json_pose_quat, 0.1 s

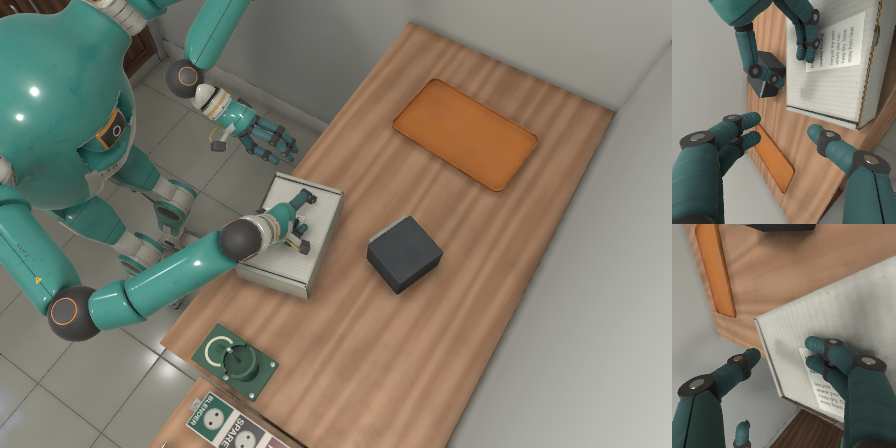R 619 6 913, 14 69 -71, -19 -69 -70, 48, tips 0 -34 146, 12 30 146, -12 31 146. L 540 75 990, 78 -1 -62, -62 1 -78, 50, tips 0 34 145, 12 -33 147, -12 -33 147. Base. Camera 889 -422 1904, -18 39 -90, 92 40 -1
{"right": {"position": [0.619, 0.006, 0.913], "rotation": [0.377, -0.919, 0.114, -0.031], "gripper": 0.048, "thumb": [0.000, -0.034, 0.146], "index": [0.012, 0.030, 0.146], "middle": [-0.012, 0.031, 0.146]}, "left": {"position": [0.540, 0.075, 0.990], "rotation": [0.305, -0.631, 0.644, -0.308], "gripper": 0.050, "thumb": [0.000, 0.034, 0.145], "index": [0.012, -0.033, 0.147], "middle": [-0.012, -0.033, 0.147]}, "base": [0.000, 0.000, 0.000]}

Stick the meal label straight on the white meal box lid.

{"right": {"position": [0.617, 0.004, 0.914], "rotation": [0.376, -0.919, 0.113, -0.031], "gripper": 0.058, "index": [0.012, 0.043, 0.147], "middle": [-0.012, 0.040, 0.147]}, "left": {"position": [0.541, 0.075, 0.989], "rotation": [0.305, -0.631, 0.644, -0.307], "middle": [-0.012, -0.033, 0.146]}}
